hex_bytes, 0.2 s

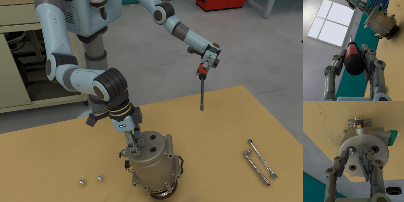R -38 593 469, 26 96 -10, 1 10 100, 23. L 217 571 853, -36 -14 -92, -28 96 -4, 30. Camera 824, 1 65 76, 100 -1 0

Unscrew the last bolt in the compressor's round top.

80D7FE8047FE803D92C728008007FF800800800FD7
